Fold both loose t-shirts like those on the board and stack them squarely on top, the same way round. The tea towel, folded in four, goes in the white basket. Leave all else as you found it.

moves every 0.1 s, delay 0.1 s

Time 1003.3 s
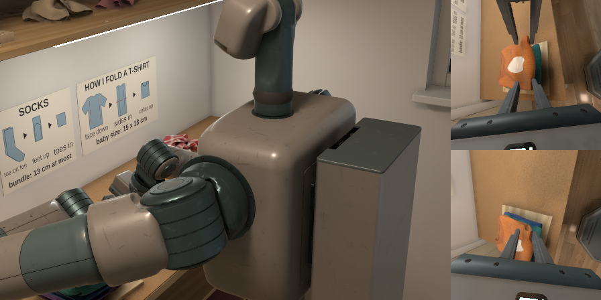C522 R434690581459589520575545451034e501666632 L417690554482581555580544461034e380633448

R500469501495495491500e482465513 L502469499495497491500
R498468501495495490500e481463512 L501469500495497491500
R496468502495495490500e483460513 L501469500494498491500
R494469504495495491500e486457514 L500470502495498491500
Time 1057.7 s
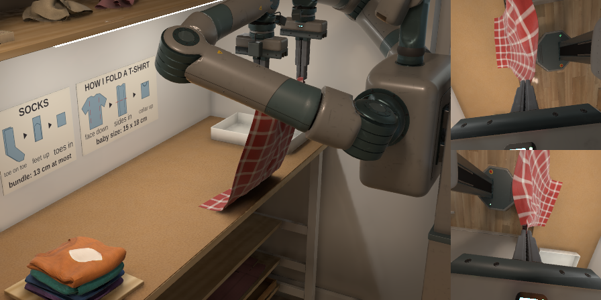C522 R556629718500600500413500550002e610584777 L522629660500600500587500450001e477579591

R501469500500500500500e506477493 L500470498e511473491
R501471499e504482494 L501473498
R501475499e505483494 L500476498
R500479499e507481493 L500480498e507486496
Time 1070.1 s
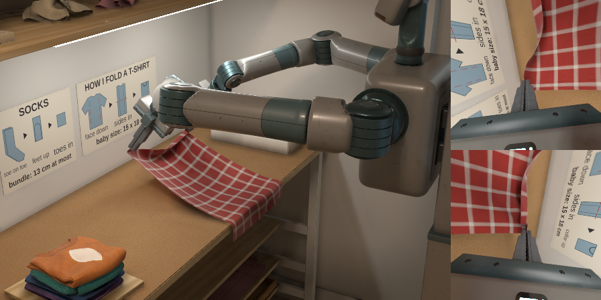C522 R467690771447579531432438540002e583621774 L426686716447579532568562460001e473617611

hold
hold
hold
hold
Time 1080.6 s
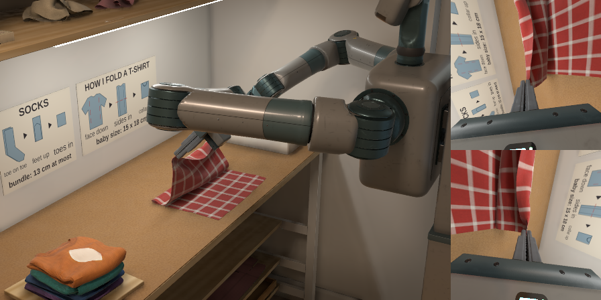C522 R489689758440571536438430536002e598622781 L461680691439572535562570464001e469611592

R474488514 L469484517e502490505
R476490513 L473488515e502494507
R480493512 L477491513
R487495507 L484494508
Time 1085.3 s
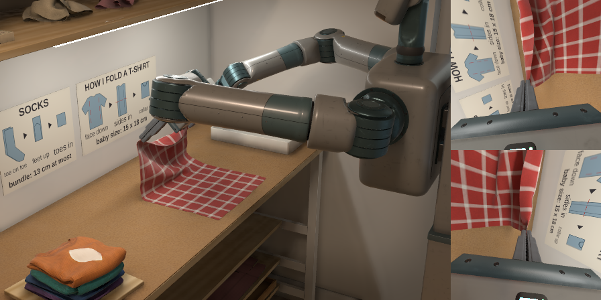C522 R467686771440572535438431536002e586620775 L436674705440572535562570463001e470609598

R515496491 L517499489e499498494
R517496490 L521499487e499497493
R519496489 L523499485e499496493
R520498488 L524501484500499499500
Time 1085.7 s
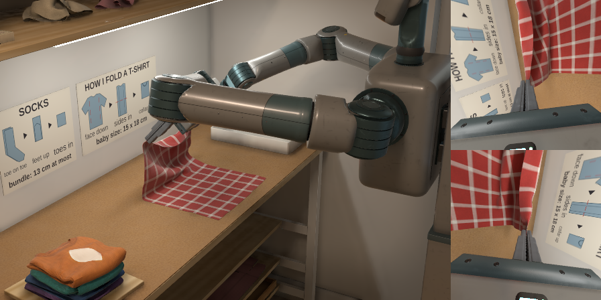C522 R473685768440572535438431536002e589618777 L443674701440572535562570463001e470608595

R521498487 L525501484
R521498487 L527501484
R523499486 L528502483
R523500485 L529504482
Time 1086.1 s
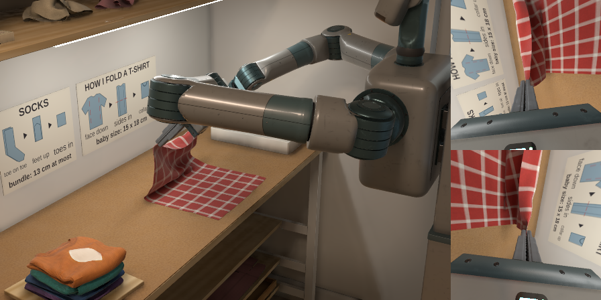C522 R480685763440572535438431536002e594618779 L452675696440572535562569464001e470608593

R524503485499500501500 L529508482
R524506485 L530512482
R525510485 L531516482e499508500
R525512485 L531519482
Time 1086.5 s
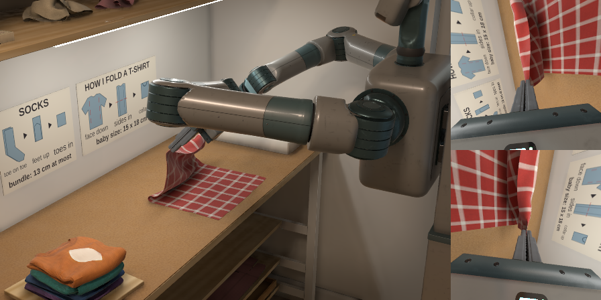C522 R488687759440572534438430537002e598620781 L462679690440572535563569464001e469610591

R524513485 L530520483
R523514485501500500500 L528522483500500500500
R523516486 L526523483
R523518486e505512501 L526525484
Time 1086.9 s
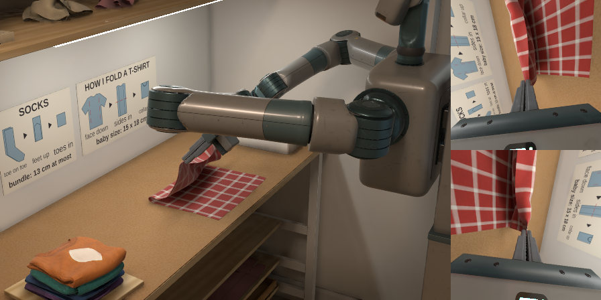C522 R496692754440572535438430536002e601624782 L472686685440572535562569464001e469615592

R522520486e506512502 L525525485501500501500
R521521487500500501500e506515501 L524527486
R520521488e505517500 L522527487
R518521489501500501500e504517500 L520526488
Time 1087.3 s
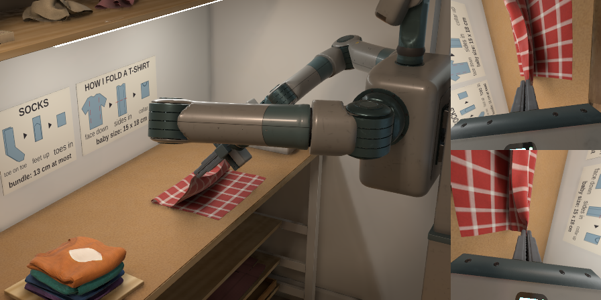C522 R503699750439571535439430536002e604628782 L480695680439571535562570465001e469623594

R517521488501500501500e503516500 L519526488500500501500
R517521489501500501500 L517526489
R515519490 L516525490501500501500
R514519491501500501500 L514524491501500501500
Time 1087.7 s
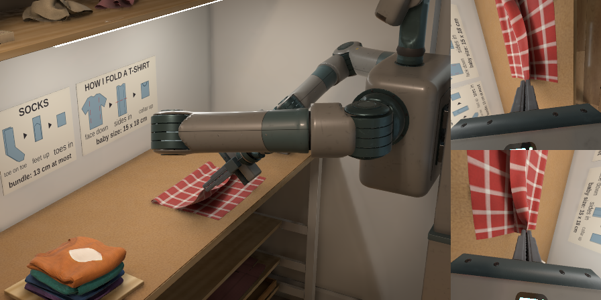C522 R509707746438570536440429536002e605634782 L486704677439570536561571465001e470631596

R512518492 L513522492e504519506
R511517492501500501500 L512521492501500501500
R509514494e498507498 L510518494501500502500
R508512495e495499499 L509517494
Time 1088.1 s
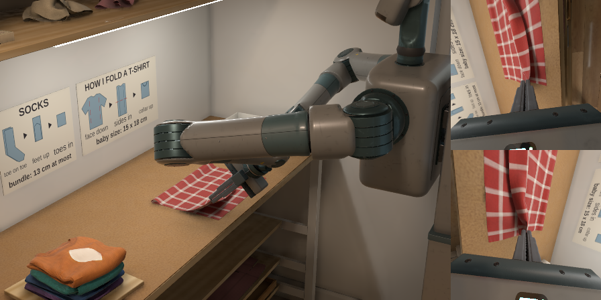C522 R512712744438569536440428535002e606638781 L489711675438569536560572466001e471636597

Re495497499 L506510496
L503505497
R501500498
hold
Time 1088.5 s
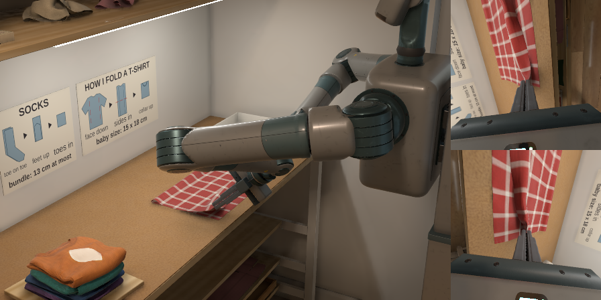C522 R514715744438569536440428535002e605638781 L491715674437569537559573466001e472640599

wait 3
L500500499
hold
L500500499
L500499499
hold
hold
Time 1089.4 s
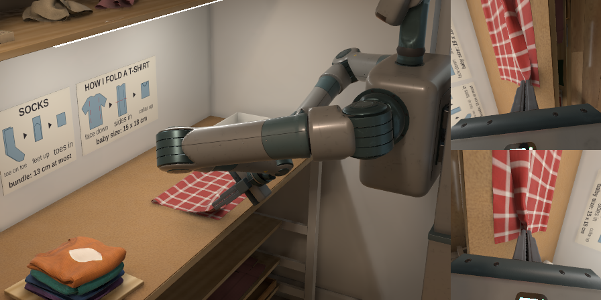C522 R514715743438569536440428535002e605638781 L491715674437569536559573466001e472640598

R502500499499500498500
R503500498497500495500 L501500499
R504500498495500491500 L501501498
R504499497493500488500 L501502498
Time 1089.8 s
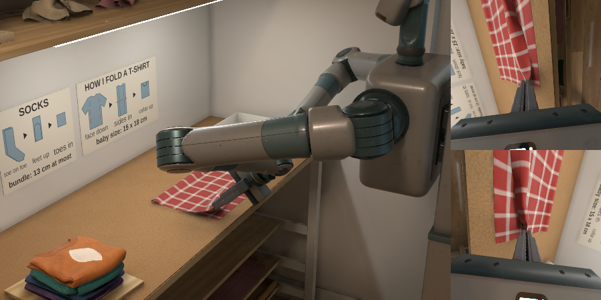C522 R514716743441573534437432537002e605636781 L491715674437569536559573466001e472641598

R505499497492500486500 L501502498
R505500496491500484500 L501502498
R505500497490500483500e489475499 L501502498
R505500497490499483500 L501502498
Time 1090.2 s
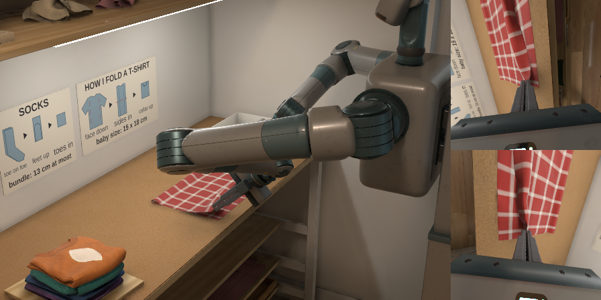C522 R516716743455585526426448543002e602630781 L491716673437569537559573466001e472641598

R505500496489499482500 L501502498
R506501496489500481500 L502502498
R505501496489500481500
R505501496489500481500 L502502499
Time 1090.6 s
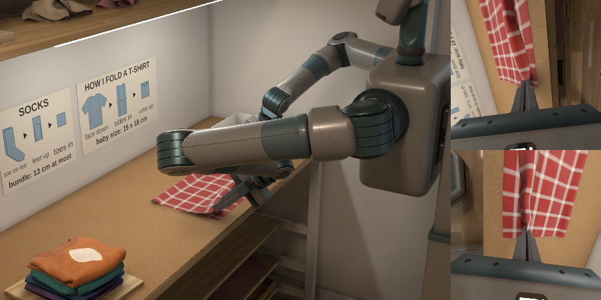C522 R517716742475596515417471548002e598623780 L491717673437569537559573466001e472642598

R504501496489500481500
R504500497490500482500 L501502498
R503500497490500482500 L501501498
R503501497491500484500 L501502498
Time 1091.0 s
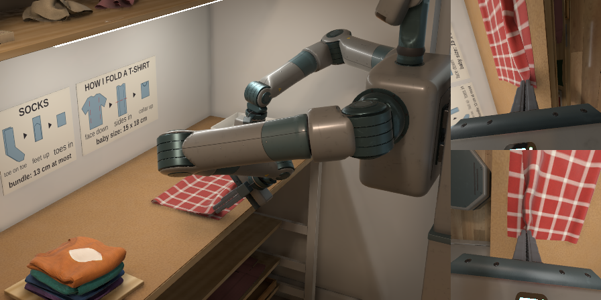C522 R518717741496600502413495550002e592621778 L491718673437569536559573466001e472643598

R501503498493500488500e482501492 L501502499
R500505499
R498508501500500499500 L501501499
R498509501501500501500 L501500499501500501500
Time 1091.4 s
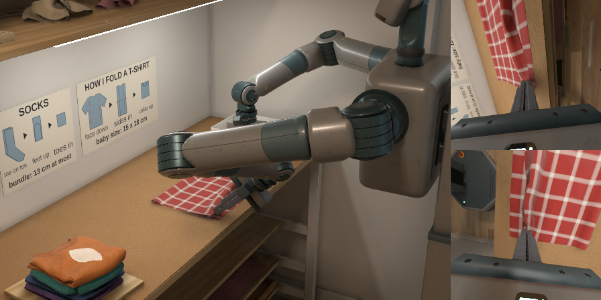C522 R518719741506600496414507550002e587622776 L492719673437569537559573466001e472644598

R499508500 L501501499
R500504500
L500500499500500500500
hold
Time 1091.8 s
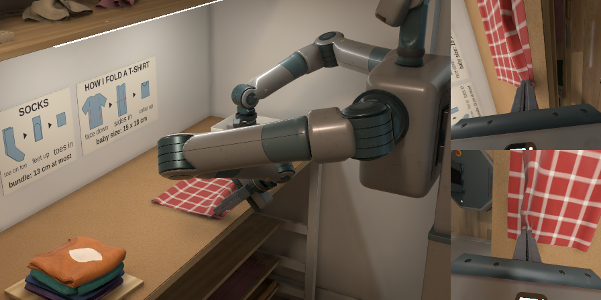C522 R518721741505600497414506550002e587623776 L492719673437568537559573466001e472644598

hold
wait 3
R500500499
hold
hold
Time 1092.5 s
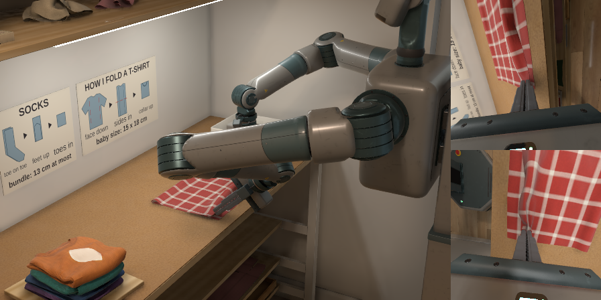C522 R518721741505600497414506550002e587623776 L492719673437568537559573466001e472644598

hold
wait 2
R501500499501500502500
R501501499502500504500
R501501499503500505500
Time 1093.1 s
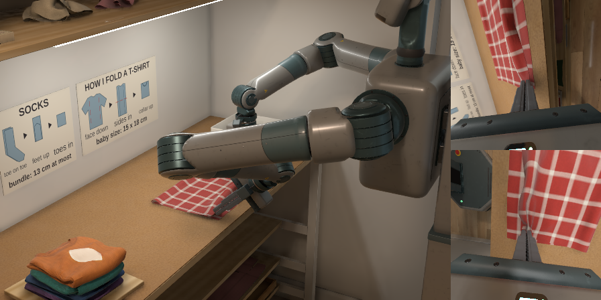C522 R518721741504600497413505550002e588623776 L492719673437568537559573466001e472644598

R501501500503500505500
hold
R501499499501500502510
R502499498500500500506
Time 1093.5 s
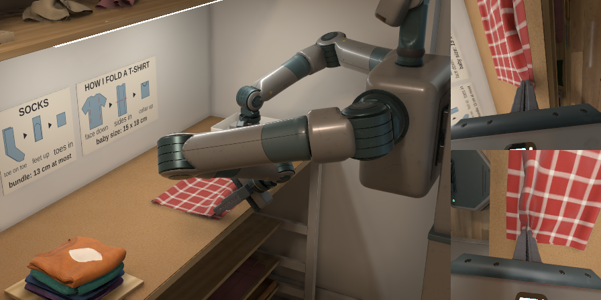C522 R518722741499600500413499550002e589623777 L492719673437568537559573466001e472644598

R503499498500500500510
R504499497
R504500497500500500517
R505500496
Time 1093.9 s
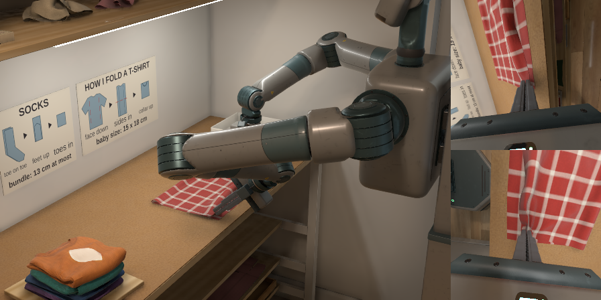C522 R518722741499600500413499550011e590623777 L492719673437568537559573466001e472644598

R504500497500500500506
R505500497
R504500497500500500507
R505501497
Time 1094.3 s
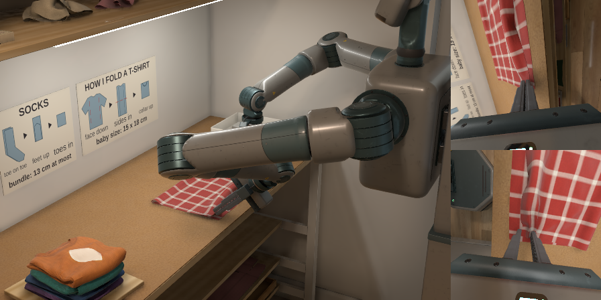C522 R520722740499600500413499550032e591623777 L492719673437568537559573466001e472644598

R504500497500500500506
R505500497
R504500497501500500506
R505500497
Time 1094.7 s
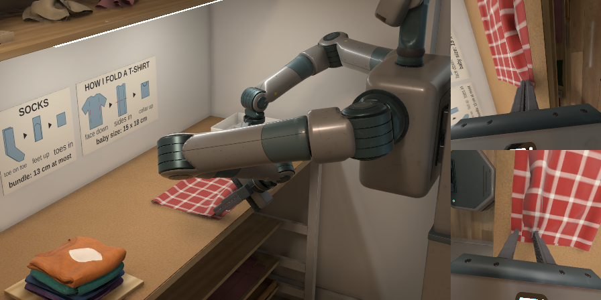C522 R521723739499600500413499550044e591624778 L492719673437568537559573466001e472644598

R504500497
hold
hold
hold
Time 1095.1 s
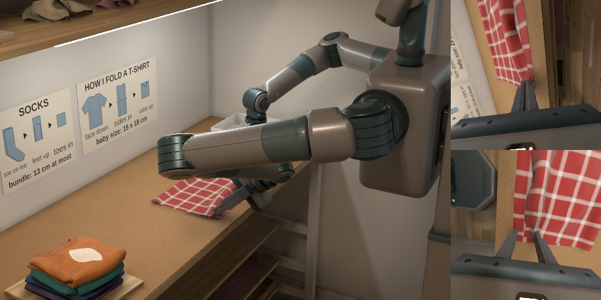C522 R522723739498600501413498550045e592624778 L492719673437568537559573466001e472644598

R502498499498500497480 L501499500500500500510
R502496498496500495500 L501498499500500500512
R502496498495500493517
R502496497496501493500 L502497499
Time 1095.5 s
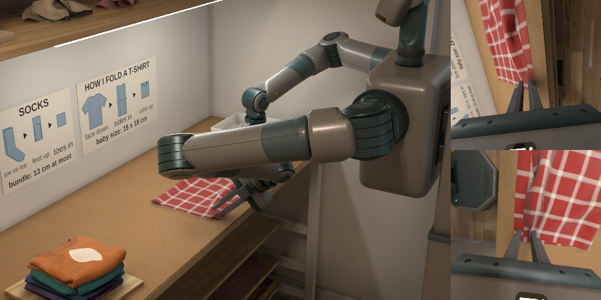C522 R523722739502600498413502550026e591624777 L492719673437568537559573466013e472644598

R504497496497501494500 L503498498
R507497494 L504498498
R510498492 L505499497
R513499490 L506499496500500500503
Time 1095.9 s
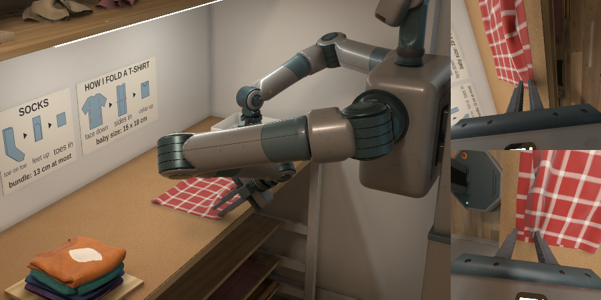C522 R524721738508600495414510550045e590624777 L492719673437568537559573466013e473644599

R515499489 L507499496
R516499489 L507498495500501500503
R517499490 L508498495
R517499490e505498502 L508497494500500500500
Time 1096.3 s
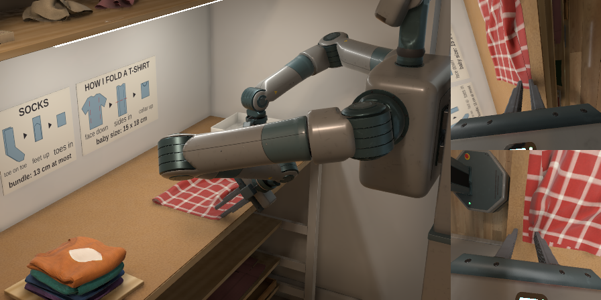C522 R529721734508600495414509550045e592624778 L495718671437568537559573466017e473645599

R516499490 L509497494
R515499490 L510496494
R513499492 L510496493
R510498493 L510495494499500499503
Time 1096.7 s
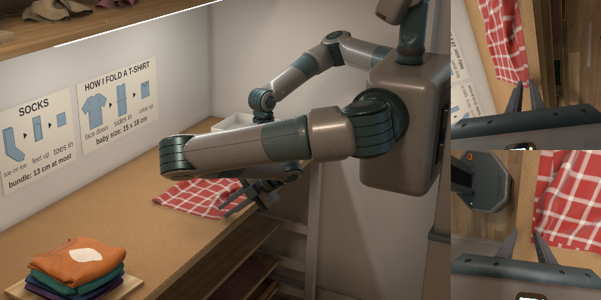C522 R534721731508600495414509550045e594623779 L497718670437568537559573466017e473646600

R508495495 L509493494498500497500
R506493495 L509492495497500496500
R505490496 L507490495497500495500
R504488496 L507489495498500496500
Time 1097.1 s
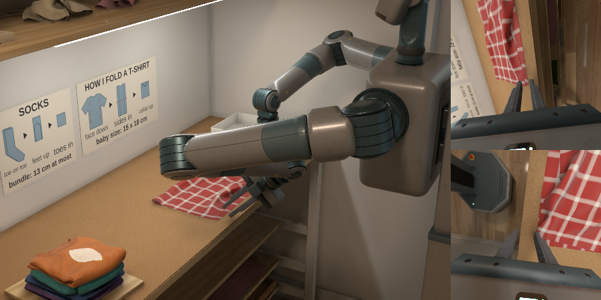C522 R537720730508600495414509550045e596622780 L501716668439571535561570464020e473645600

R504486498 L506488495498500496500e496486498
R503486498 L506488496498500496500
R502487499 L505488497498500496500
R501489498 L504490497498500497500
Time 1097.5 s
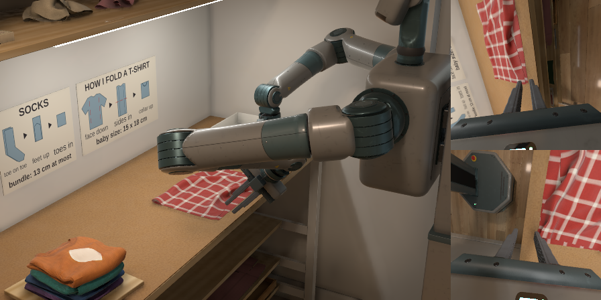C522 R538716729508600495414509550045e597620780 L502712667443575534565566462020e472640600

R501492499
hold
hold
L501499499
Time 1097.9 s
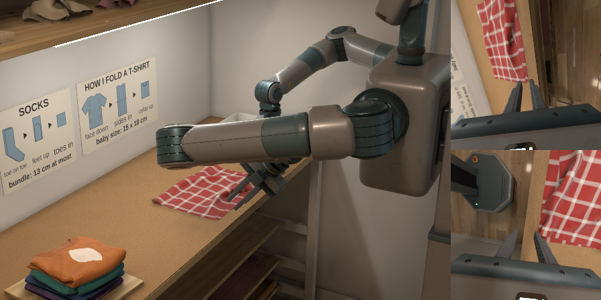C522 R538714729508600495414510550045e597619780 L503710666445577532566564461020e472639599

R500499499
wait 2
R492496503501499501500
R482494508501499502500
R472492513502499503500e487495495
R466493516502500503500e483494493
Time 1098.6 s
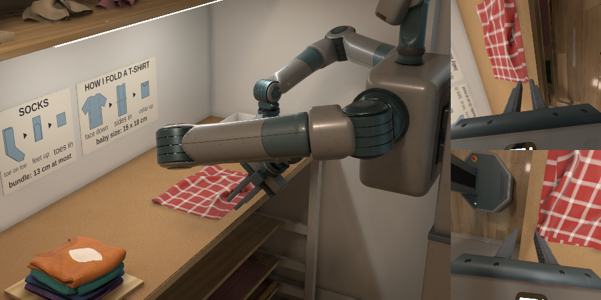C522 R534713731507600495414508550045e595618779 L503710666445577532566564461020e472639600

R461494518503500503500
R458495520503500504500
R454497521
R452499523502500503500
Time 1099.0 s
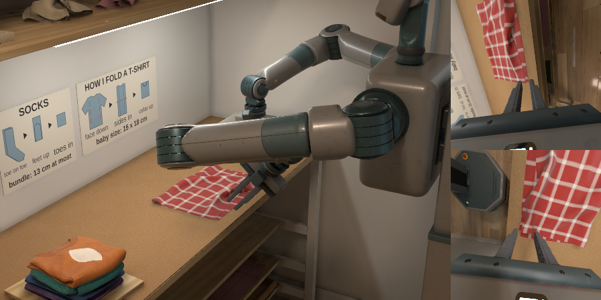C522 R521711737503600498413504550045e589617777 L503710666445577532566564461020e472639600

R453502522502500503500
R455504521
R463509518
R471514514501500502500
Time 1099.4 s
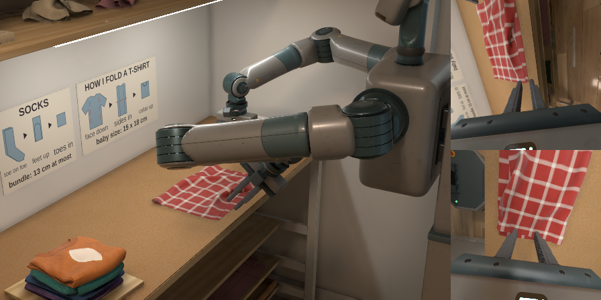C522 R505712745501600500413501550045e580620772 L503710666445577532566564461020e472639600

R480521510
R486524507
R492519503
hold
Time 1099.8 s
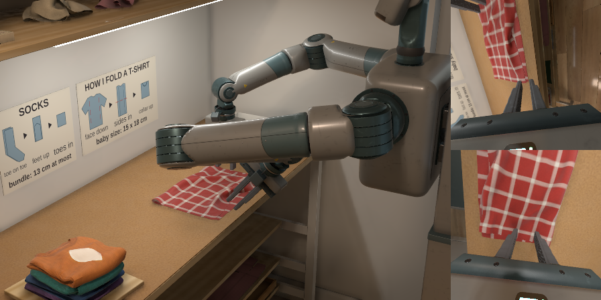C522 R497719749500600500413500550045e576625769 L503710666445577532566564461020e472639600

hold
hold
hold
hold
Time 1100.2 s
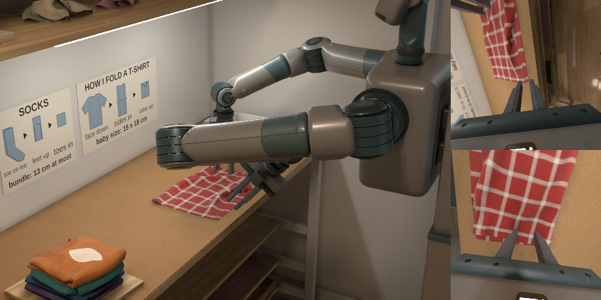C522 R497721749500600500413500550045e575626769 L503710666445577533566564461020e472639600

hold
R500500499
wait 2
R501500499
R501500500
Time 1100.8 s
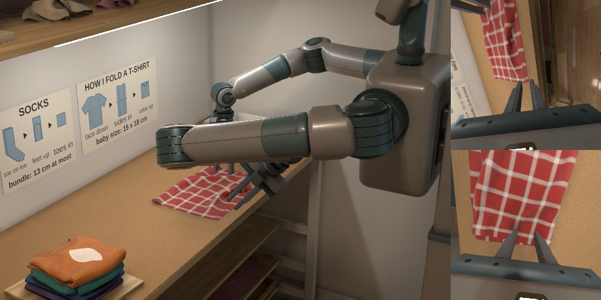C522 R497721749500600500413500550045e575626769 L503710666445577532566564461020e472639600

R500501501
R498500502
R496500502
R496500503
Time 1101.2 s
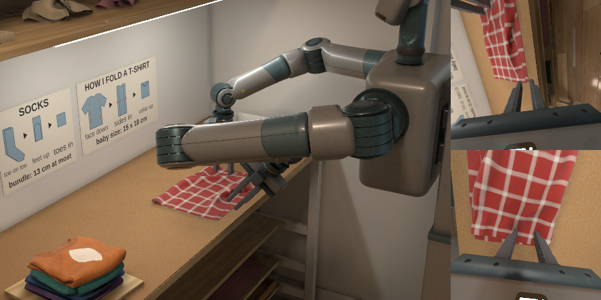C522 R496722750500600500413500550045e575626769 L503710666445577532566564461020e472639600

R496500503
R496500503
hold
hold
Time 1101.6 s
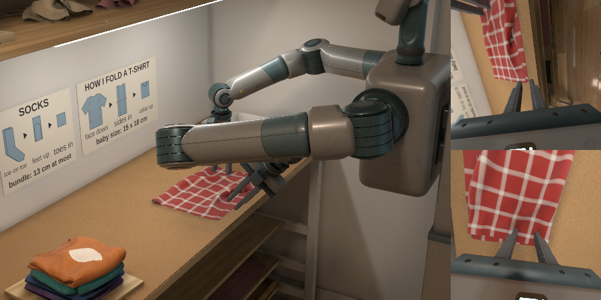C522 R494722751500600500413500550045e574627768 L503710666445577532566564461020e472639600

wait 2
R501499500
R501500500
hold
R501501499
R501501499
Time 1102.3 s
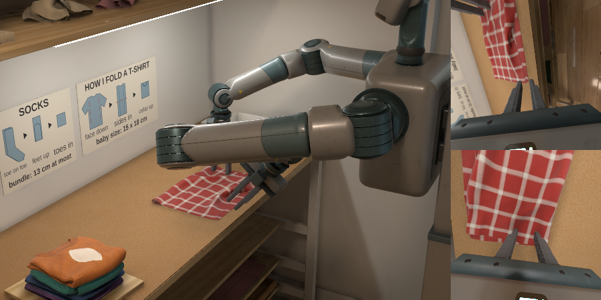C522 R494722751500600500413500550045e574627768 L503710666445577533566564461020e472639600

R501502499
hold
R500502499
R500501500
R499501501
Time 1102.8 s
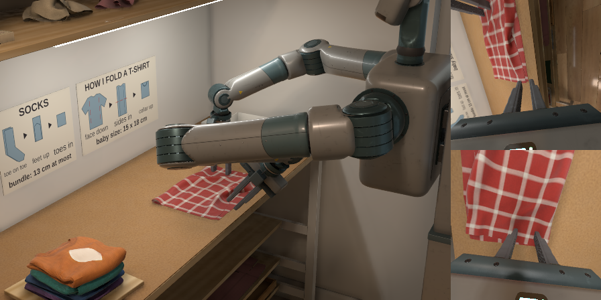C522 R494723751500600500413500550045e574627768 L503710666445577533566564461020e472639600

R498501502
R497500503
R496500503
R496501503
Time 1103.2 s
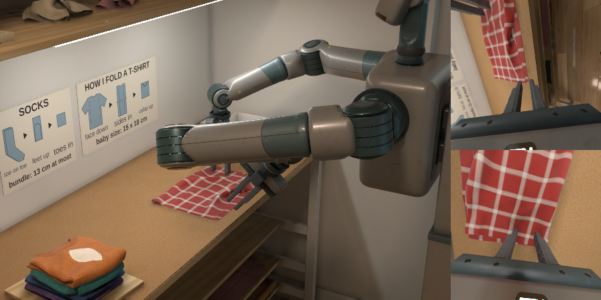C522 R494723752500600500413500550045e573628767 L503710666445577533566564461020e472639600

R496501503
R497500503
R497500503
hold
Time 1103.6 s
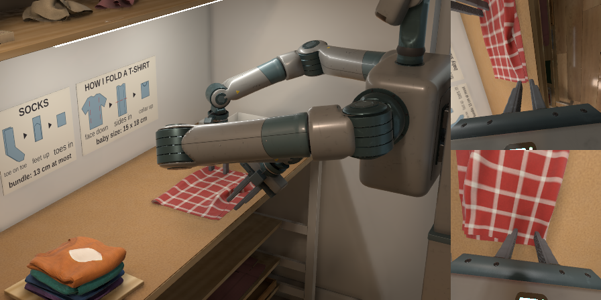C522 R492723753500600500413500550045e572628767 L503710666445577533566564461020e472639600

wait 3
R501501499
hold
R500501500
R498501502
R497500503
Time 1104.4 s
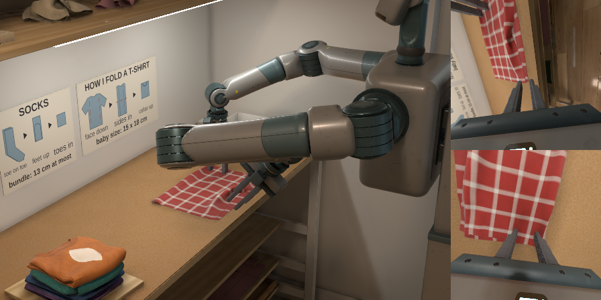C522 R492723754500600500413500550045e572628766 L503710666445577533566564461020e472639600

R496501504
R496501504
R496501504
R496501504
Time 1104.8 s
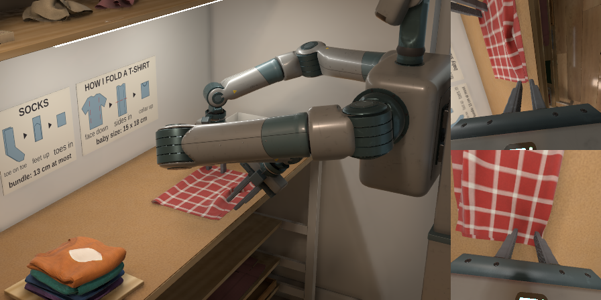C522 R490723755500600500413500550045e571629765 L503710666445577533566564461020e472639600

R496500504
hold
hold
hold
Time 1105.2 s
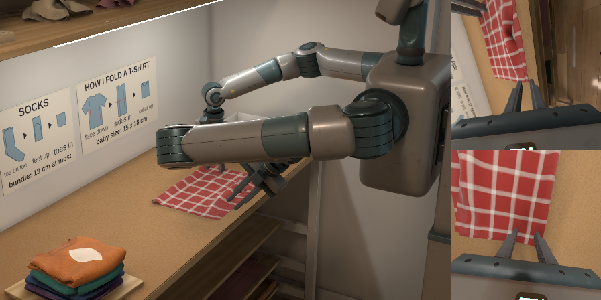C522 R489723756500600500413500550045e570629765 L503710666445577533566564461020e472639600

hold
R501495500500499500500 L498494499497502499503
R501489500500497500500 L495490499494505497505
R501483499500495500500 L491485498492507496500
R501480498500494500500 L490484498490509496500
